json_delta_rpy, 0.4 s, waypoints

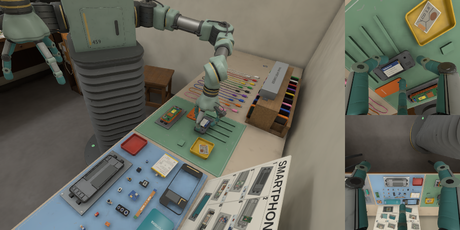R 390 -229 314, 0 0 -100, 0 100 0, 142, tips 0 -82 147, 71 41 147, -71 41 147. L 529 280 46, 2 -3 -100, 49 -87 4, 69, tips 0 43 147, 37 -21 147, -37 -21 147. Base. Camera 981 -130 584, -66 38 -65, 45 89 6

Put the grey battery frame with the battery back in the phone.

{"right": {"position": {"x": 0.0, "y": -0.1, "z": -0.1}, "rotation": {"roll": 0.0, "pitch": 0.1, "yaw": 0.0}}, "left": {"position": {"x": -0.3, "y": 0.6, "z": -26.2}, "rotation": {"roll": 0.0, "pitch": 0.1, "yaw": 0.5}, "thumb": {"thumb_x": 0.0, "thumb_y": 0.3, "thumb_z": 0.0}, "index": {"index_x": 0.5, "index_y": 0.1, "index_z": 0.3}, "middle": {"middle_x": -0.4, "middle_y": -0.3, "middle_z": 0.3}}, "base": {"forward": 0.1, "left": -0.1, "turn_left": 0.0}}
